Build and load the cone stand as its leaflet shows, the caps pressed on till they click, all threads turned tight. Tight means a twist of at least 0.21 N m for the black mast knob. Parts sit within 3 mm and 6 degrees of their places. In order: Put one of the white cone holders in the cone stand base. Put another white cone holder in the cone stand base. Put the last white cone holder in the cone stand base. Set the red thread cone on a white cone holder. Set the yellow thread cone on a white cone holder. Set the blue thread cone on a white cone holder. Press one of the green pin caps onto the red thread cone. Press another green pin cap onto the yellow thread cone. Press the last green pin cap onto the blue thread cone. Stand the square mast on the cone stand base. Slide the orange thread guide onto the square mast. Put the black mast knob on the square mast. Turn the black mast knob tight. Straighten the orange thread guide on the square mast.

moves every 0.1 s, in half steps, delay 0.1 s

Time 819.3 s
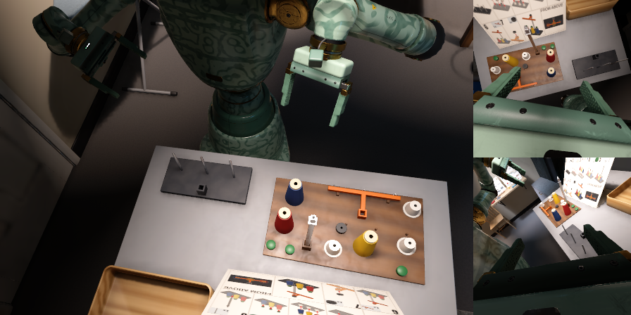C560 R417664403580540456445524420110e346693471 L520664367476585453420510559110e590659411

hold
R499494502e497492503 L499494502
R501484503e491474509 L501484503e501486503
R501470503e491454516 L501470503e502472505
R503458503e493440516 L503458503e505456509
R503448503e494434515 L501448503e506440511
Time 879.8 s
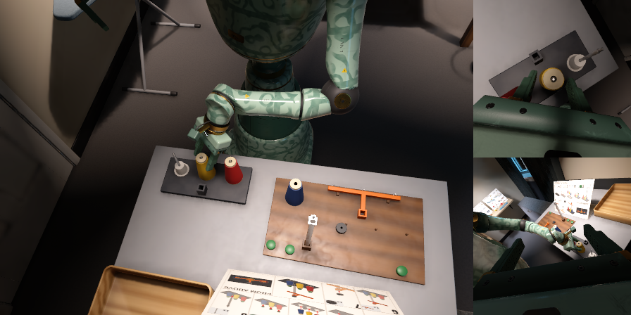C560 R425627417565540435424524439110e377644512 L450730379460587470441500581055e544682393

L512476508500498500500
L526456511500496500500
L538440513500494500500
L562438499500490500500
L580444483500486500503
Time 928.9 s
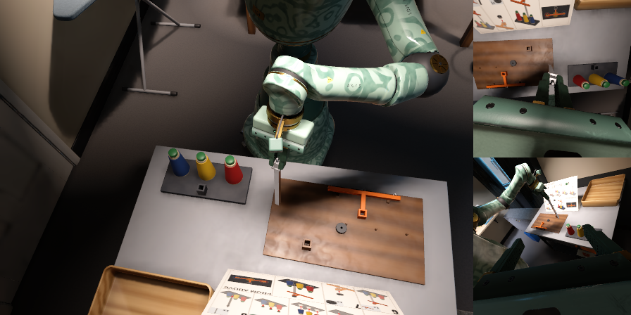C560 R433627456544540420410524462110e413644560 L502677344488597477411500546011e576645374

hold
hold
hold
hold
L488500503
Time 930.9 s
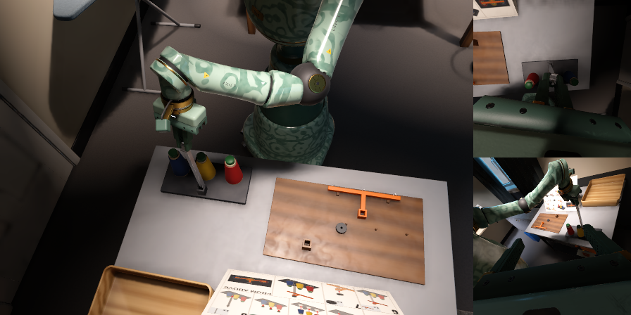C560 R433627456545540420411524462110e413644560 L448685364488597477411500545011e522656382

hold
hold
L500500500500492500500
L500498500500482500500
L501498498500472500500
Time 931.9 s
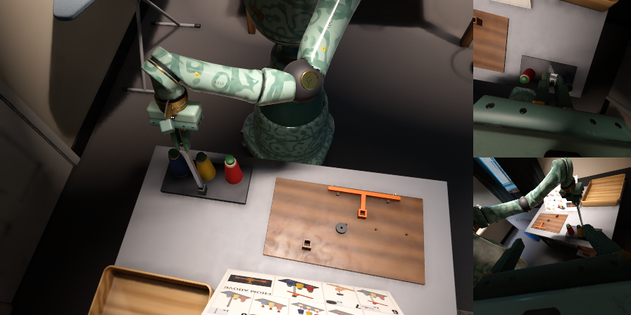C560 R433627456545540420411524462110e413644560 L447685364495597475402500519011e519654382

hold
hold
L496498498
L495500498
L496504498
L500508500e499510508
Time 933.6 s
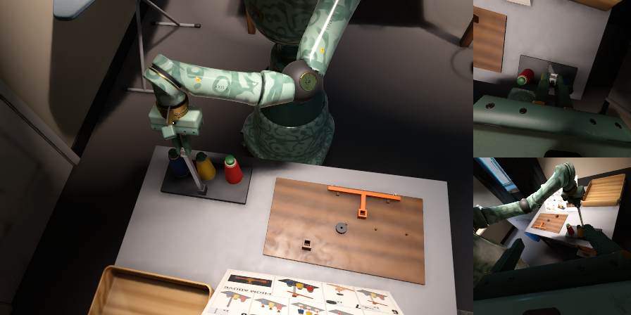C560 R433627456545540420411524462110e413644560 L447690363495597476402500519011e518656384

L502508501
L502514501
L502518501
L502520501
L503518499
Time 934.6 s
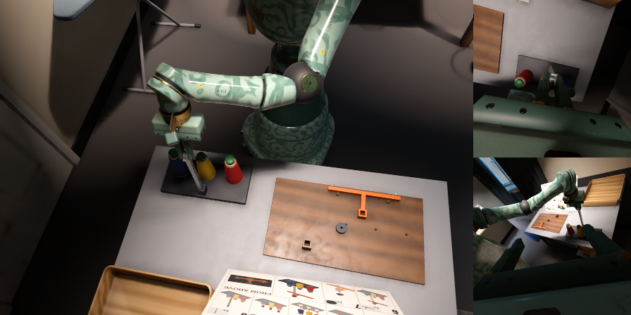C560 R433627456545540420411524462110e413644560 L447695363495597476402499519020e519658385

hold
hold
hold
hold
L503488503
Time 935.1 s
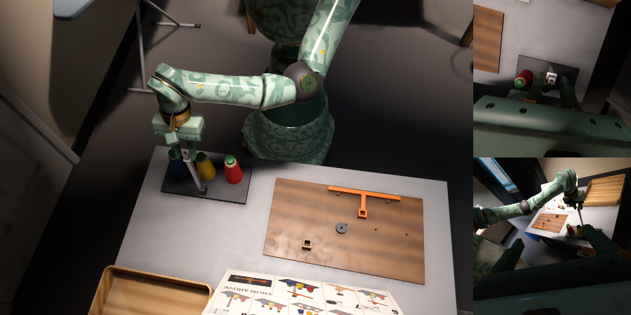C560 R433627456545540420411524462110e413644560 L447695363495597476402499519028e519658385

L506472507
L517450512
L534442513
L562472503503500499500
L588514493
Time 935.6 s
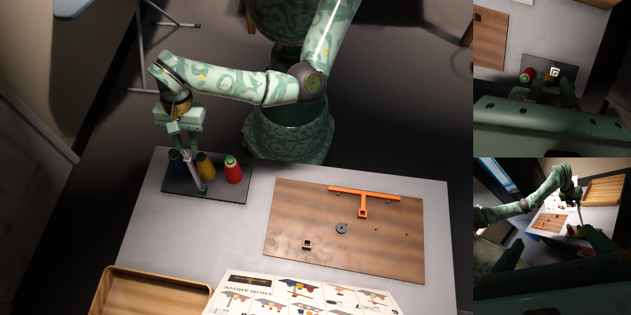C560 R433627456545540420411524462110e413644560 L450687365494597476402499519028e522656382

L602540486e601528484
L603546485503500499503e604528492
L603548485e606522497
L602548486
L602548486
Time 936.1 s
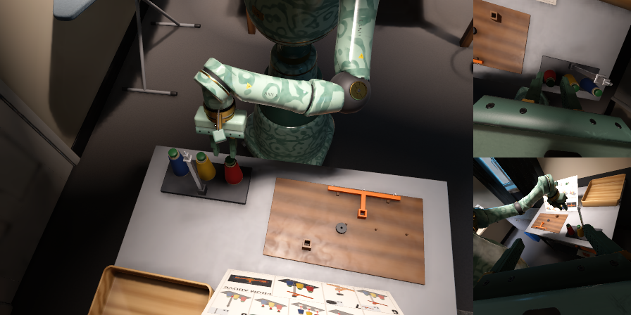C560 R433627456545540420411524462110e413644560 L474694362494597477402499519031e547661378

L603548485501500498500
L603548485e604488513
L601546484503500499503e600480516
L601546484e597470517
L601546484501500498500e591460516
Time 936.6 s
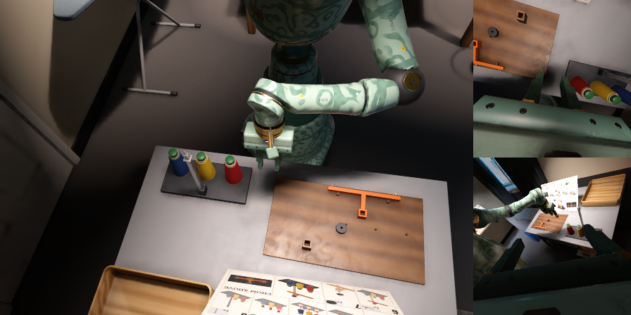C560 R433627456545540420411524462110e413644560 L501707358495597478402499519034e575659381

L601546486501500498500e584454518
L602546486e578454521
L602546486e571460527
L602546486501500498500e563478537
L602548488503500499500e555498549
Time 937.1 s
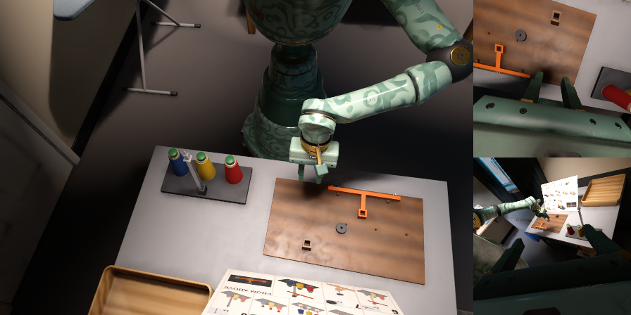C560 R433627456545540420411524462110e413644560 L526719353495597478402499519034e596649386

L603548489e550508555
L602548486501500498500e544510554
L600548487e536512551
L585552490
L569554491501500498500
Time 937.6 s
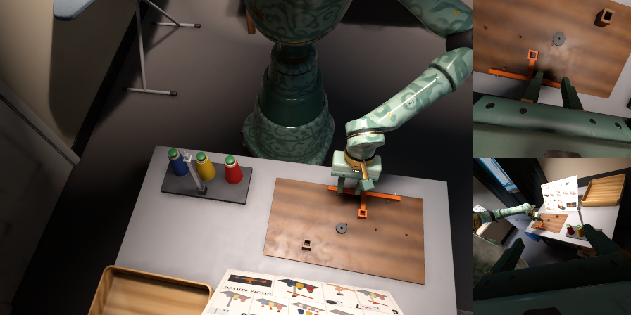C560 R433627456545540420411524462110e413644560 L552731349495598479402499519034e609650399

L542548495
L516536498
L502518501
hold
hold
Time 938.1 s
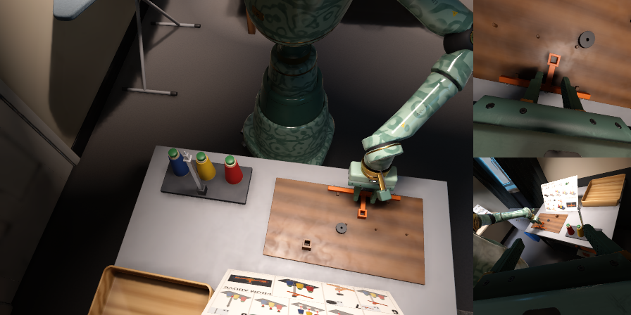C560 R433627456545540420411524462110e413644560 L562742348496598480402500519034e610653403

L503508499
L502518495
L502530495
L502536496
L501532498
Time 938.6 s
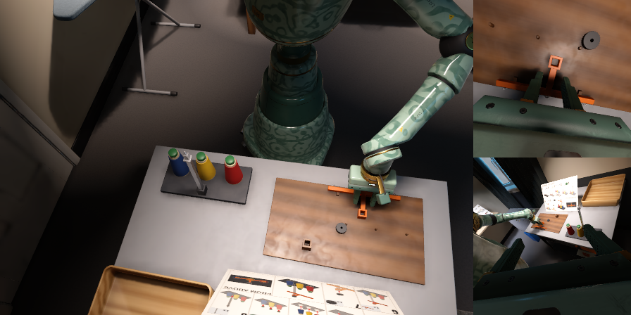C560 R433627456545540420411524462110e413644560 L562746347496598480402500519034e608655403

L500520500
L500510500
hold
hold
L500498500500500500466
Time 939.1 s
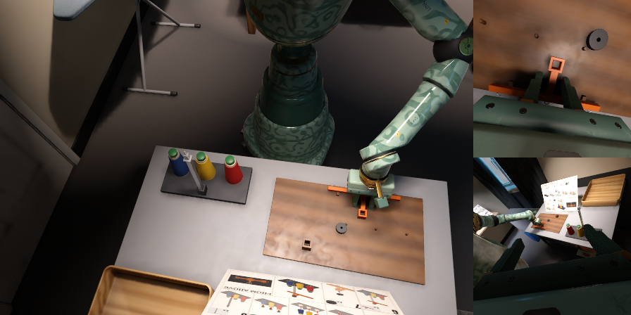C560 R433627456545540420411524462110e413644560 L562750347496598480402500519034e606658403

hold
hold
hold
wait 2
L500488500
L497474501e508490501
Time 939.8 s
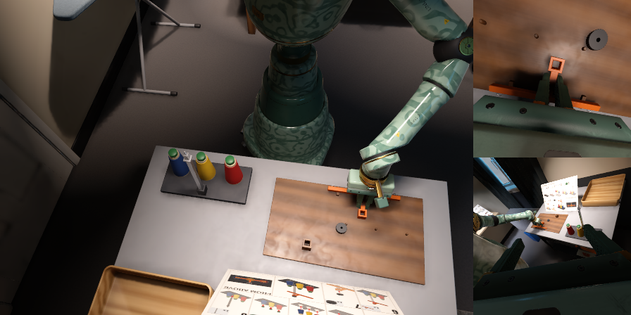C560 R433627456545540420411524462110e413644560 L562750347496598480402500519011e606658403

L482454505
L460442511
L434440515
L416446517
L406450520500498500500e471502467
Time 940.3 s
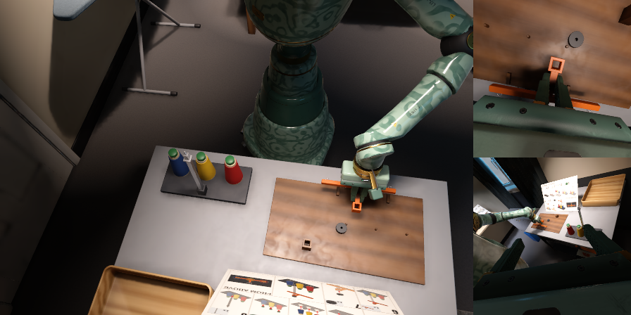C560 R433627456545540420411524462110e413644560 L555739348496598479402500519011e607654400

L405452521
L405450521
L405450521
L404450523
L404452525e439526471
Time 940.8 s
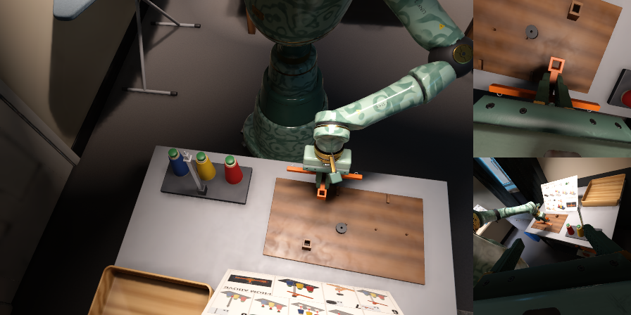C560 R433627456544540420411524462110e413644560 L531726354497598479402501518011e597654391

L404450525e432534476
L404450525e424536479
L404450525
L404452525
L404450525
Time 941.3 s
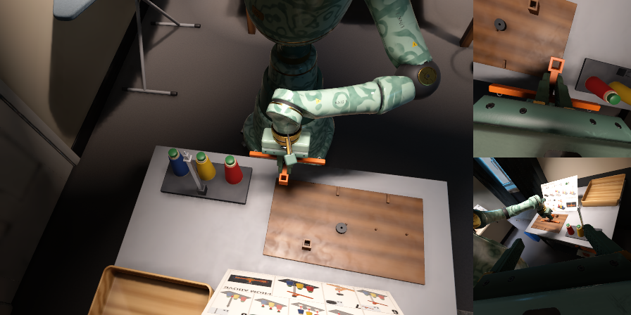C560 R433627456544540420411524462110e413644560 L506714361497598480402500518011e579662384

L405450526499500502500
L405450526
L405450526
L404450525e394494497
L404450525e395488499
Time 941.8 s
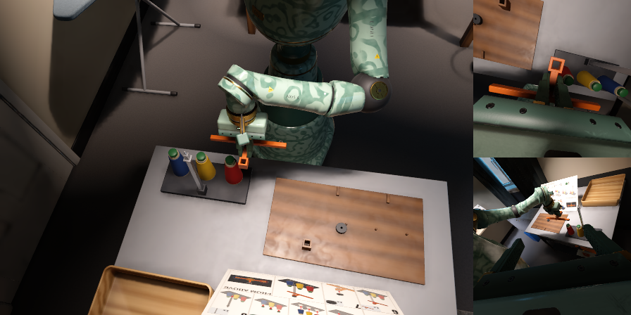C560 R433627456544540420411524462110e413644560 L481701367496598480402500518011e553664380

L405450526499500502500e399470495
L408450525e407456494
L413452523
L424458519e422460507
L445470515e446466504
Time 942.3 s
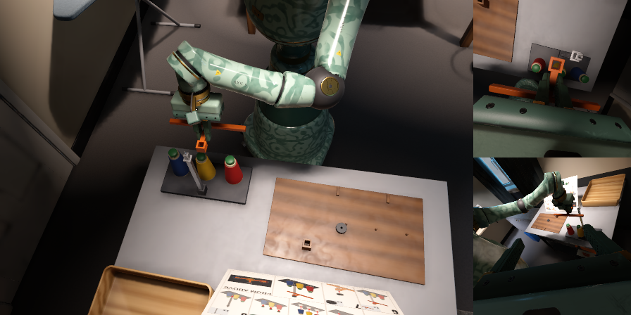C560 R433627456544540420411524462110e413644560 L457689374497598480402500518011e528656380

L467480510e469476501
L487492505e487488499
Le496496498
hold
hold
